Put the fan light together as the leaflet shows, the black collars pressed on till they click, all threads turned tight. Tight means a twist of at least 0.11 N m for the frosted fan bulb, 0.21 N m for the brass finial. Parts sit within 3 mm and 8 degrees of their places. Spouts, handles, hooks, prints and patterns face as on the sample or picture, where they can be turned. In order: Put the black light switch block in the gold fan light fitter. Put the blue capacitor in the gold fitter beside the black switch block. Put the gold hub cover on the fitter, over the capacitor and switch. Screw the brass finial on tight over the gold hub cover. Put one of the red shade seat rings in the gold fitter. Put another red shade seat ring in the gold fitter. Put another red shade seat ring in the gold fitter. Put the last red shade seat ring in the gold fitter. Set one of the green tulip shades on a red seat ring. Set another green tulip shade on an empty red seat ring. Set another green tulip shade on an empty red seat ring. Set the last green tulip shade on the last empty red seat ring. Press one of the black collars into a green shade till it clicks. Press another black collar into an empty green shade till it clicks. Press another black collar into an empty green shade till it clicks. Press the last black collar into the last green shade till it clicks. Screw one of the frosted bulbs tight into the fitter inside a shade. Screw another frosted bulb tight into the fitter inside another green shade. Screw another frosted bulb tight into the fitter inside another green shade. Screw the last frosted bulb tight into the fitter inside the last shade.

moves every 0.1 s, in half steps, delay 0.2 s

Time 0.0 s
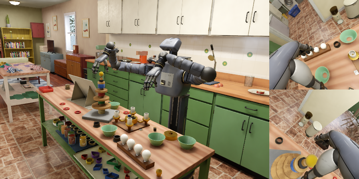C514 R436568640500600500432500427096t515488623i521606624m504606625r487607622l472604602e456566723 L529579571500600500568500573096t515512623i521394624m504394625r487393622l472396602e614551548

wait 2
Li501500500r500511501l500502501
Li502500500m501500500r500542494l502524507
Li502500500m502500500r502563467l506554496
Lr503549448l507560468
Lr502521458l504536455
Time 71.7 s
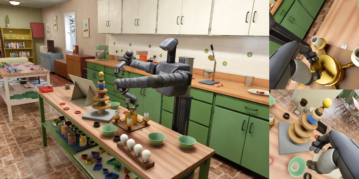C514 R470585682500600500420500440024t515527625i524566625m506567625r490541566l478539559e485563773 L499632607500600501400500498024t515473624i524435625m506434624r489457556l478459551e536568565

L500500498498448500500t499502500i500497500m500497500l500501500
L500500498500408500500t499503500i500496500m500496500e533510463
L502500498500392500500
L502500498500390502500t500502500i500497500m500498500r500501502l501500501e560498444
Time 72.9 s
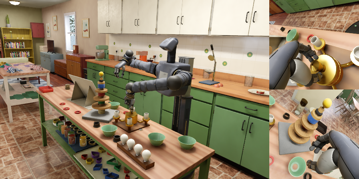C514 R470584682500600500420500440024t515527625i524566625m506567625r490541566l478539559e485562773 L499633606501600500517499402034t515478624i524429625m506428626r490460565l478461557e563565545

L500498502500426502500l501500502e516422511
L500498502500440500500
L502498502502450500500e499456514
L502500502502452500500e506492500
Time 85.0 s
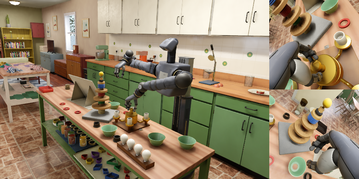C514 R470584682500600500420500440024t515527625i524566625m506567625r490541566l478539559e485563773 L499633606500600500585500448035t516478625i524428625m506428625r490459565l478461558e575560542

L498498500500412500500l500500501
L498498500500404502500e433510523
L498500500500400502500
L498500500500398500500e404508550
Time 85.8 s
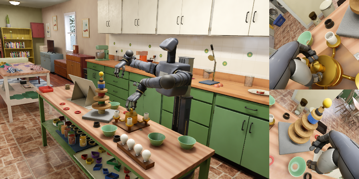C514 R470584682500600500420500440024t515527625i524566625m506567625r490541566l478539559e485562773 L499633606500600501574500567035t516478625i524428625m507428625r490459566l479461559e552565552

L500500500498398498500t499498500m500501500e439432576
L500498500498420498500t499494500i499504500m500505500e460454556
L500498500500456498500
Lt500495500i500504500m500505500
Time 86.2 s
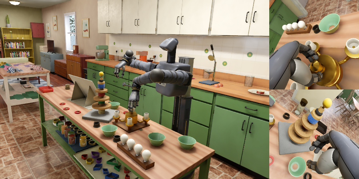C514 R470584682500600500420500440024t515527625i524566625m506567625r490541566l478539559e485562773 L499633606499600500509500600035t515478625i524428625m507428625r490459566l479461559e537557566

L502500498t500499500i500504500m500505500
L502500500500500500500i500504500m500506499
Li500504500m500500499
Lt501493499i500501500m499502499
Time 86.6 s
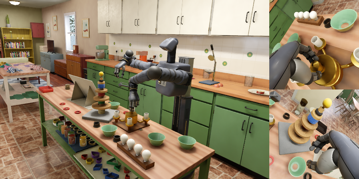C514 R470584682500600500420500440024t515527625i524566625m506567625r490541566l478539559e486562773 L499633606500600500490500599026t515474625i524433625m507434626r490459566l479461559e534555570

L500500500500524500500t501488497i499503499m499505498r500500498l500499498
L500500500500564500500t501486496i499504498m500507498r500500497l501500497
L500500498500590500500t500490497m500505498r500500497l501499497e537474469
L500500498500596500500r500500497l501499497
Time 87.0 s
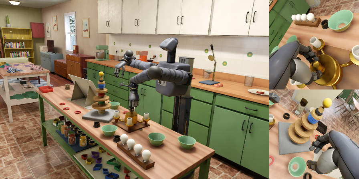C514 R470585682500600500420500440024t515527625i524566625m506567625r490541566l478539559e485562773 L499633607500600500502500600024t515473625i524434625m506434625r490459565l478461558e535554569

L500500500500596500500t500489498r500500497
L500500500500598500500t500488497r500500497l500500498e570482445
L500498500500598500500t500487497i499505499m500506499r500500497l500500498
L500498500500598500500t500486496m500506498l500500498e586494445
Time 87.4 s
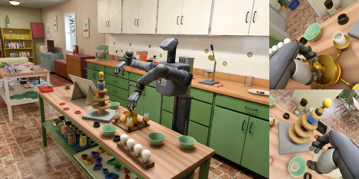C514 R470584682500600500420500440024t515527625i524566625m506567625r490541566l478539559e486563773 L499633607500600500567500575024t515473624i523435625m506435625r490459561l479460555e544550561

L500500500500596500500r500499497l500499498
L500500500500594502500e584520451
L500500498500588502500i500506499l500499499
L502500500502580500500t499487497r500499499l500499499
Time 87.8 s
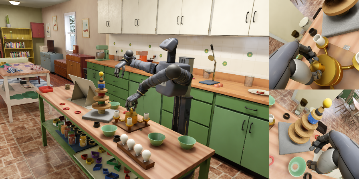C514 R470584682500600500420500440024t515527625i524566625m506567625r490541566l478539559e485563773 L499633607501600500599499512023t515473624i523434625m506435625r490459558l478459552e561549550

L500500500500574498500t499488497m500506498e512452512
L498500500500552500500t500495499i499503499m500503499
L498498500500526502500t501501500i499500500m500501500r500501500l500501501
L502500500500490500500t500501500i500498500m500498500e509528486
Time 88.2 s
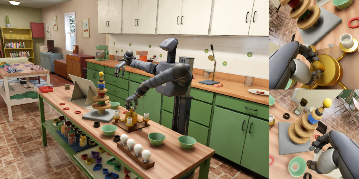C514 R470585682500600500420500440024t515527625i524566625m506567625r490541566l478539559e486563773 L499633606501600500590499457023t515473624i524434625m506434625r490458557l478458551e570546547

L502502500500454498500t500502500i500496500m500497500e507558478
L500500500500430500500t500503500i500495500m500496500
L498498500500418502500m500497500
L498498502500414502500t500503500i500499500m500497500r500500501e447518516
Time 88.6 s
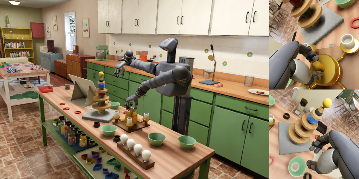C514 R470584682500600500420500440024t515527625i524566625m506567625r490541566l478539559e485563773 L499633606501600500596499472029t516475625i524431625m506431625r490459557l478459552e571549545

L498500502500410500500r500502503l501501504
L498500500500410500500i500499500r500501506l501501503e418504543
L500502500500410500500i500499500r500500504
L502500502500410500500r500500503l501502503e418506555
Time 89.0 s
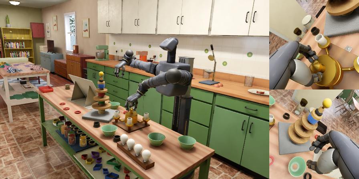C514 R470584682500600500420500440024t515527625i524566625m506567625r490541566l478539559e485562773 L499633607500600501594500535035t515478625i524429625m506428625r490460559l478460554e562555548

L502500502500410498500r500500502
L502500502498420498500t500494500i500505500m500505500r500500504l500500504
L500500500498448498500
L500500500500478498500i500505500m500505500
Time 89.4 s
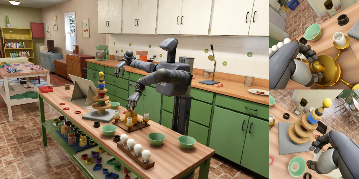C514 R470584682500600500420500440024t515527625i524566625m506567625r490541566l478539559e485562773 L499633607499600501553500585035t515478625i524428625m506428625r490460564l479462557e546557558

Lt499500500i500505500m500505500
Li500505500m500505500
L500502500500500500500t500497499i500501499m500501499
Lt500490498i499502499m500502499r500500498l500500499
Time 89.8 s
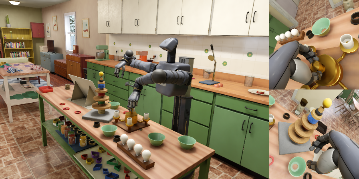C514 R470584682500600500420500440024t515527625i524566625m506567625r490541566l478539559e485562773 L499633606500600500539500592026t515475625i524434626m506434626r490460566l479461560e541559561

Lt501486497i499504499m500504498r500500497l501500497
L500500500500512500500t502481495i499508498m500508497
L500500498500552500500t503472490i498514495m500513494r500500497l501500497e533482475
L500500498500588500500t503470489i498515495m499514494r500500497
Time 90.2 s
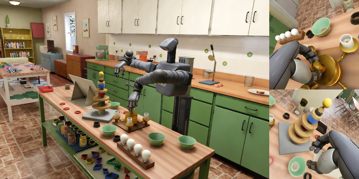C514 R470584682500600500420500440024t515527625i524566625m506567625r490541566l478539559e485562773 L499633607500600500539500592024t515473624i524434626m506434625r490460564l479461558e541559561

L500500498500602500500t503469488i498515495m499515494r500500497l500500498e580484445
L500500498500606500500r500500497l500500498
L500500500500608500500m500513494l500499498e596494446
L500500500500604502500t499469488r499499497l500499498
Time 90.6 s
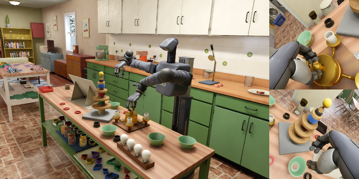C514 R470584682500600500420500440024t515527625i524566625m506567625r490541566l478539559e486563773 L499633607501600500585499552022t517472624i524435625m505436625r491460561l479461555e552556554

L500500502500598502500e569482475
L502500502500590500500t498474491i498514496m500510496e542462494
L500498502502564500500t498489497i499506498m500504498r500500501
L500498502502530502500t498501500i500501500m500499500l500500501
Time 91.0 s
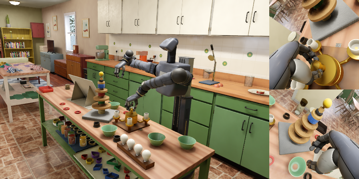C514 R470585682500600500420500440024t515527625i524566625m506567625r490541566l478539559e485563773 L499633606501600499598499481021t520471624i523434625m505437625r490459558l479460552e569553545

L502500504500484500500t497503500i500499500m501497500e502538490
L502502502500440500500t497504500i500497500m501497500
L500500498500414502500t499504500i500496500m500497500
L498500500500410502500t498505500i500495500m500496500r500500502l501501502
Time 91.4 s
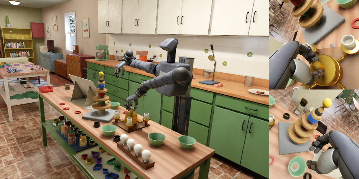C514 R470584682500600500420500440024t515527625i524566625m506567625r490541566l478539559e485562773 L499633607501600500596499473026t520474624i523433626m505434625r490460559l478460553e572552544

L498498502500436502500t497503500i500497500m501496500r500500504l501501504
L498498502498468500500t497501500i500499500r500500504
L500498498498488500500t498500500r500500504l500500504
L500500498500496500500r500500502l500500502
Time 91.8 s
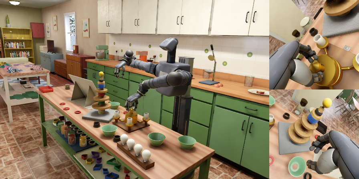C514 R470585682500600500420500440024t515527625i524566625m506567625r490541566l478539559e486562773 L499633607500600500597500525035t517478624i523428626m506429625r490460562l479461556e564559546

Lt499500500r500500502l500500502
Lt499497500i500503500m500502500r500500502
Lt499495500i500506500m500504500
hold
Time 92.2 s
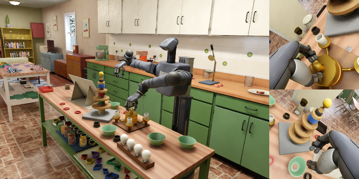C514 R470584682500600500420500440024t515527625i524566625m506567625r490541566l478539559e485562773 L499633606500600500596500528035t516478624i523428626m506428625r490460565l479461559e562559547

Lt500496500i500506500m500504500
Lt500501500i500506500m500504501
Li500501500m500504501
Lm500505500
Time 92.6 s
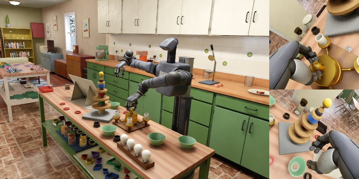C514 R470584682500600500420500440024t515527625i524566625m506567625r490541566l478539559e485562773 L499633607500600500596500528026t515475625i524434626m506433625r490460566l479461560e562559547

Lt500494499i500505499m500502499
Lt501482496i499511497m500507497r500500498l500500498
Lt502476493i498514496m500510495r500500497l501500497
Lr500500497
L502500500500514500500i498514495m499511495r500500497l501499497
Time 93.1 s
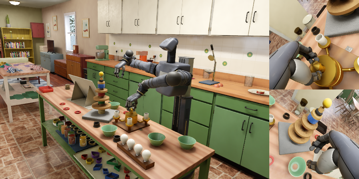C514 R470584682500600500420500440024t515527625i524566625m506567625r490541566l478539559e486562773 L499633606500600500596500528023t515474624i524436626m506436625r490460565l479461558e562559547

L502500500500532500500i498514496r500500497
L502500500500540500500t502477492i498515495r500500497l500500498
L502500500500542500500t501474491i497517494m500512495r500500497l500500498
L500500502500544500500t499472489i496519493m501513494l500500498e530488491
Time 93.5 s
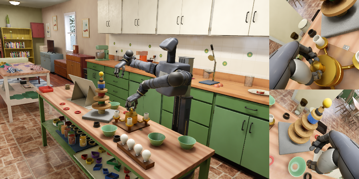C514 R470584682500600500420500440024t515527625i524566625m506567625r490541566l478539559e485562773 L499633606500600500599500514022t517473624i525436626m505437625r490460561l479460555e565559546

L500500502500544500500t497471489i496520493r500499497l500499498
L502498502500544500500l500499498
L502498504500542500500t494471489m500512495
L502498504500530500500t492471489r499499499l500499499
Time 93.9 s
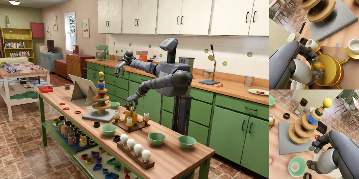C514 R470585682500600500420500440024t515527625i524566625m506567625r490541566l478539559e485563773 L499633606500600500599500483021t522472624i524436626m506438624r490459558l479459552e571557544

hold
hold
Lt490471488m500511495r500498499
L502498500500500500500
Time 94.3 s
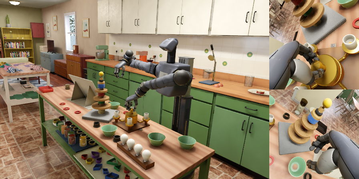C514 R470584682500600500420500440024t515527625i524566625m506567625r490541566l478539559e485563773 L498633606500600500595500468020t523472624i524436626m506439625r490458556l478458551e573556543

Lt488471488
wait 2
Lt490472489i498519493m500510495
L502498502t493487496i499510497m500505498
L502498504500504500500t500501500i499500500m501500500
L502498504500506500500t500502500i499498500m500498500
Lt500502500i499497500m500497500
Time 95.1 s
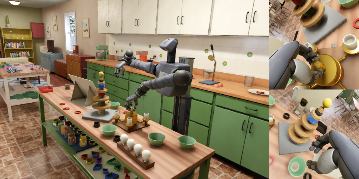C514 R470584682500600500420500440024t515527625i524566625m506567625r490541566l478539559e485563773 L498633606500600500595500469021t522472624i525435626m505438625r490457556l478458551e573556543

Lt499503500i500496500m500497500
Lt497506500i500493500m500493500r500502502l500501502
Lt495504500i500495499m501493500r500501504l501502503
Lt495501500i500498499m501495500r500503504l501502505
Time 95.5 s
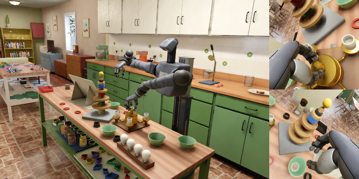C514 R470584682500600500420500440024t515527625i524566625m506567625r490541566l478539559e485563773 L499633607500600500594500466027t523475624i523432626m505434625r490457556l478458551e573556543

Lt496500500m501499500r500501505l500501504
Li500501500r500500504
Lt498500500r500500504l500500502
Lr500500502
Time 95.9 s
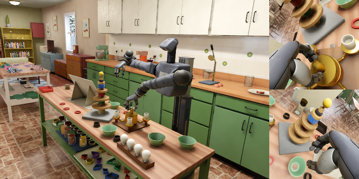C514 R470584682500600500420500440024t515527625i524566625m506567625r490541566l478539559e485563773 L499633607500600500594500466036t517479624i523427625m506428625r490460561l479461556e573556543

Lr500500502l501500502
L500498500
hold
hold
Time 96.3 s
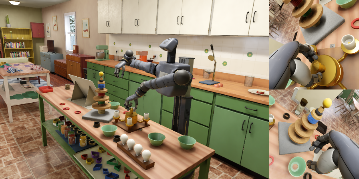C514 R470584682500600500420500440024t515527625i524566625m506567625r490541566l478539559e485563773 L499633607500600500594500466036t515479624i523428626m506428625r490459565l479461559e573556543

L502492500
L502480500t500501500i500499500m500499500
L502468502t500509500i500490500m500490500
L502462508t500515500i500484500m500484500
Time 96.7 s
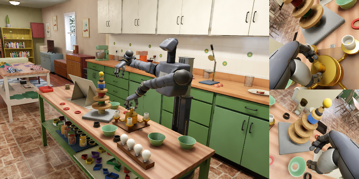C514 R470584682500600500420500440024t515527625i524566625m506567625r490541566l478539559e485563773 L499631607500600500594500466036t515479624i523428626m506428625r490459566l479461559e573555543

L505466530
L510474560
L511488584500502500500e441482526
L508500600500506500500e419484539
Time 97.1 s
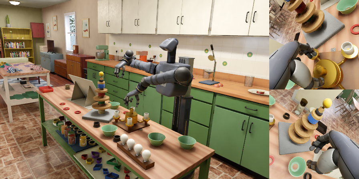C514 R470584682500600500420500440024t515527625i524566625m506567625r490541566l478539559e485563773 L500624611500600500594500466065t515492624i523413626m506413625r490459566l479461559e574552544

L500510606500510500500
L492520608502514500500
L482532603502518500500
L474544595500524500500e410528564
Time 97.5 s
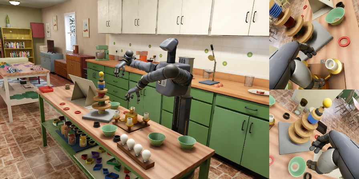C514 R470584682500600500420500440024t515527625i524566625m506567625r490541566l478539559e485563773 L501625632500600500592500461067t515494624i523412626m506412625r490459566l479461559e558549552

L467556585500528500500e420532563
L465564577500532500500e432540559
L465570565502534502500e444542554
L466572553502536502500e456546548
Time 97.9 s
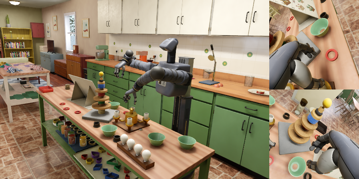C514 R470584682500600500420500440024t515527625i524566625m506567625r490541566l478539559e485563773 L495635652501600500584499445067t515494624i523412626m506412625r490459566l479461559e539555565

L472566539500534502500e469552531
L479556527500528502500e481554519
L487540517502522502500e490542510
L494528510502514500500e494534508
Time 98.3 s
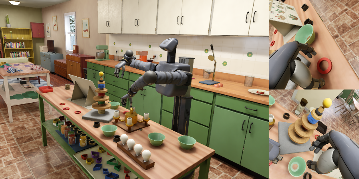C514 R470584682500600500420500440024t515527625i524566625m506567625r490541566l478539559e485563773 L488649663500600500567500426067t515494624i523412626m506412625r490459566l479461559e528564576

L496516506500508500500e498522502
hold
hold
hold
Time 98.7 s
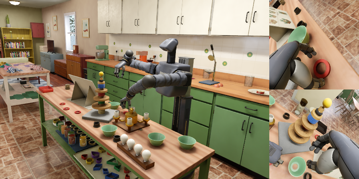C514 R470584682500600500420500440024t515527625i524566625m506567625r490541566l478539559e485563773 L487655665500600500560500420067t515494624i523412626m506412625r490459566l479461559e527571578

hold
L500508498
L502516500
L502522500
L500522500t500494500i500504500m500504500
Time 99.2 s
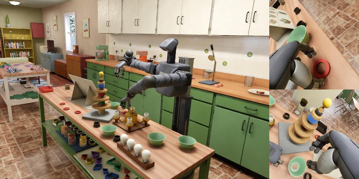C514 R470584682500600500420500440024t515527625i524566625m506567625r490541566l478539559e485563773 L487656665500600500560500420067t515494624i523412626m506412625r490459566l479461559e527572578

L500520500t500493500m500505500
L500514500t500493500i500504500m500505500
L500508500t500495500i500505500m500505500
Lt500496500m500505500
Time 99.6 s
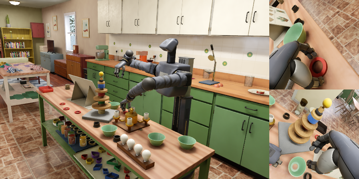C514 R470584682500600500420500440024t515527625i524566625m506567625r490541566l478539559e485563773 L487660665500600500560500420058t515488624i523416626m506416625r490459566l479461559e526576578

L502502500t500496500i500505500m500505500
Lt500501500i500505500m500499500
Lt500497500i500501500m500501500
Lt501489499i500503499m500505499r500500498l500500499
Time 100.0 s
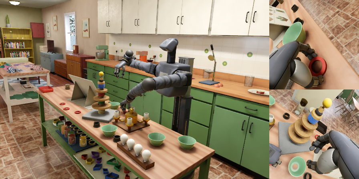C514 R470584682500600500420500440024t515527625i524566625m506567625r490541566l478539559e485563773 L487661665500600500560500420051t515486624i524420626m506420625r490459566l479461559e526577578

Lt501482497i499506499m500508498r500500497l500500497
Lt501482497i499508499m500508498
L500498500t501482497i499509499m500509498r500500497l501499498
L500488500i499510499r500500497l501499498
L500474496500498500500l501499498
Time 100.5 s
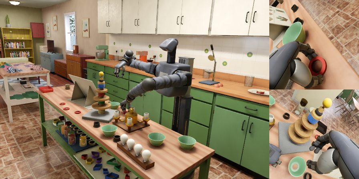C514 R470584682500600500420500440024t515527625i524566625m506567625r490541566l478539559e485563773 L487661665500600500560500420049t515484624i523420625m506421625r490459563l479460557e526577578

L497452486500494500500r500500497l500500498
L495436472500488500500e515452477
L492426454500484500500r500499497l500500498e525440467
L491426436500482500500e538440454
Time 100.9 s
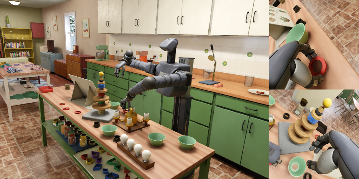C514 R470584682500600500420500440024t515527625i524566625m506567625r490541566l478539559e485563773 L487656664500600500561500421048t515484624i523421625m506421625r490459560l479459554e527573576

L489428422500480500500e550444446
L489434416500478498500r499499499l500499499e554450448
L487436414500476498500e556454452
L491442412500474500500e558462456
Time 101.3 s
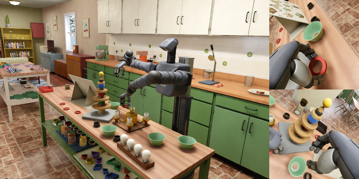C514 R470585682500600500420500440024t515527625i524566625m506567625r490541566l478539559e485563773 L485640651500600500571500430048t515484624i523421625m506421625r490459557l479459552e535561567

L494448408500472500500e562466457
L498454406500472500500
L502462402500472500500
L506472398500470498500
